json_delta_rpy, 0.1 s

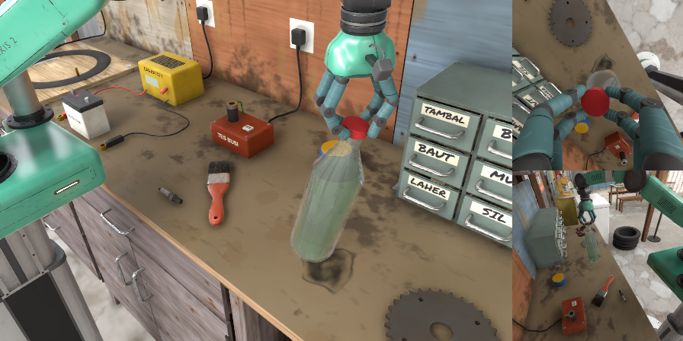R 520 428 307, -1 0 -100, -60 -80 0, 26, tips 21 -23 147, 18 19 143, -18 16 141, -18 -22 145. Camera 817 -86 643, -58 57 -58, 73 68 -6

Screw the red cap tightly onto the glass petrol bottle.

{"arm": {"grip": 0.27, "thumb": {"thumb_x": -0.9, "thumb_y": -6.4, "thumb_z": 0.8}, "index": {"index_x": 0.0, "index_y": 5.7, "index_z": 1.0}, "middle": {"middle_x": 0.0, "middle_y": 6.4, "middle_z": 1.7}, "ring": {"ring_x": 0.0, "ring_y": -6.1, "ring_z": 0.9}}}
